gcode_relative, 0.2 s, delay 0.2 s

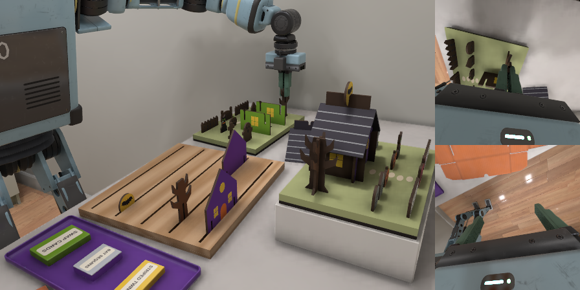R 310 -507 1057, 0 0 -100, 0 -100 0, 110. L 388 656 901, 0 0 -100, 99 10 0, 4. Base. Camera 1026 -334 1235, -63 67 -40, 74 67 -5

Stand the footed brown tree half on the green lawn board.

T2 G91 G1 X-0.7 Y0.2 Z2.2 A0.0 B0.0 C0.0 S17.9
